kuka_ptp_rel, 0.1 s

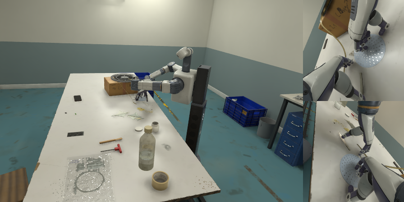R joints 94 42 -120 87 -39 42 103, 542 -141 1, 0 8 -100, 0 100 8, 34, tips 15 13 109, 15 80 110, 6 44 74, -10 40 66, -22 39 60. L joints 84 9 -100 102 53 -97 91, 483 -18 25, -12 26 -96, -99 -3 12, 96, tips 15 12 123, 22 -106 124, 4 -106 125, -12 -107 122, -28 -104 102. Torso joints 584. Base. Camera -409 1685 822, 39 -84 -38, -90 -44 6

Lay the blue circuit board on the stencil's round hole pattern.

R: PTP_REL {A1 0.06, A2 -0.16, A3 -0.03, A4 0.08, A5 -0.04, A6 -0.15, A7 0.20}
R: GRIP(37.3)
L: PTP_REL {A1 -0.29, A2 -0.09, A3 -0.21, A4 -0.22, A5 -0.31, A6 0.21, A7 0.07}
